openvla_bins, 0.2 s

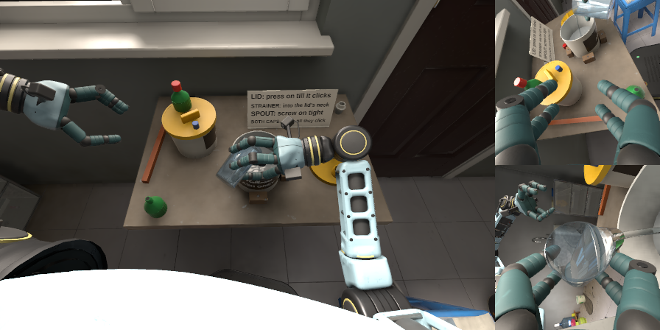R -16 -4 473, -97 16 21, 25 39 89, 41, tips 19 -28 130, 19 29 131, -19 30 131, -19 -29 131. L -276 -87 460, 73 20 65, -15 98 -13, 50, tips 19 33 131, 19 -33 131, -19 -33 131, -19 33 131. Base. Camera 580, 0 -52 -85

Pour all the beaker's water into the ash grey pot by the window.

129 125 128 112 117 134 61 128 128 128 128 128 128 128 128 128 128 128 128 128 128 128 128 128 128 113 128 128 128 128 128 128 128 128 128 128 128 128 128 128 128
